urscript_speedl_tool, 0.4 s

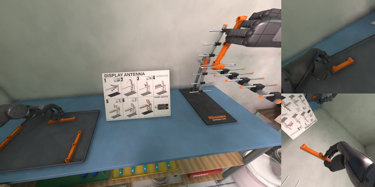R 301 38 373, -8 0 100, -100 -1 -8, 8, tips 15 35 124, 23 58 125, 6 59 125, -10 43 56, -22 41 51. L -527 481 435, 16 98 12, 15 10 -98, 28, tips 15 -26 124, 24 -68 125, 6 -70 125, -10 -40 65, -21 -40 59. Base. Head 9 29. Camera 517, -1 58 81, 100 2 0

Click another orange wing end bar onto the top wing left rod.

speedl(in_tool([0.000, 0.000, 0.000, 0.00, 0.00, 0.00]), a=5) # right
rq_move(255) # right
set_thumb([0.000, 0.000, 0.000]) # right
set_index([0.000, 0.000, 0.000]) # right
set_middle([0.000, 0.000, 0.000]) # right
set_ring([0.000, 0.000, 0.000]) # right
set_little([0.000, 0.000, 0.000]) # right
speedl(in_tool([-0.035, 0.023, -0.007, -0.23, -0.24, -0.04]), a=5) # left
rq_move(189) # left
set_thumb([-0.003, 0.011, 0.002]) # left
set_index([0.001, -0.004, 0.002]) # left
set_middle([0.001, 0.000, 0.003]) # left
set_ring([0.000, 0.000, 0.001]) # left
set_little([-0.001, 0.002, 0.001]) # left
set_base([0.000, 0.000, 0.000])
set_head([0.00, 0.00])
